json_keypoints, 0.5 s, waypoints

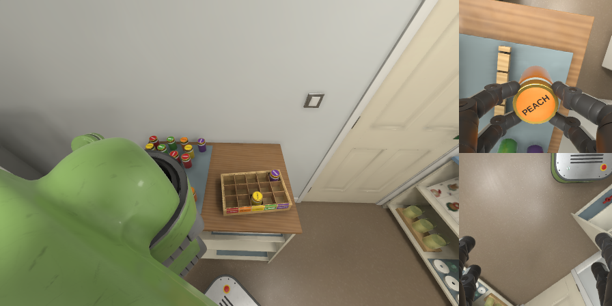R 378 -369 1066, 0 0 -100, 0 100 0, 126, tips 18 -74 147, 18 74 147, -18 74 147, -18 -74 147. L 74 683 1019, 0 1 -100, -73 68 0, 32, tips 19 24 146, 18 -24 146, -18 -22 146, -18 23 146. Base. Head 42 47. Camera 90 56 1671, 51 45 -73, 67 -74 0
{"right": {"points": [378.5, -368.7, 1185.9, 378.3, -441.9, 1066.0, 378.3, -295.8, 1065.8], "thumb": [18.4, -73.8, 146.7], "index": [18.4, 73.6, 146.7], "middle": [-18.4, 73.6, 146.7], "ring": [-18.4, -73.6, 146.7]}, "left": {"points": [73.3, 682.5, 1139.3, 54.5, 701.4, 1019.4, 92.9, 665.6, 1019.2], "thumb": [19.2, 24.2, 146.5], "index": [18.4, -24.3, 146.2], "middle": [-18.4, -22.3, 146.2], "ring": [-18.4, 22.6, 146.0]}, "base": [0.0, 0.0, 0.000], "head": [0.733, 0.822]}

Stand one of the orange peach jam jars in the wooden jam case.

{"right": {"points": [378.8, -369.3, 1185.5, 378.7, -442.2, 1065.5, 378.7, -296.1, 1065.6]}, "left": {"points": [164.8, 621.0, 1177.2, 151.6, 634.0, 1057.1, 179.2, 608.3, 1057.2], "thumb": [18.0, 6.3, 140.6], "index": [18.4, 0.6, 137.3], "middle": [-18.4, 1.6, 137.3], "ring": [-18.4, -0.2, 137.1]}, "base": [-0.1, 0.1, 0.000], "head": [0.730, 0.821]}
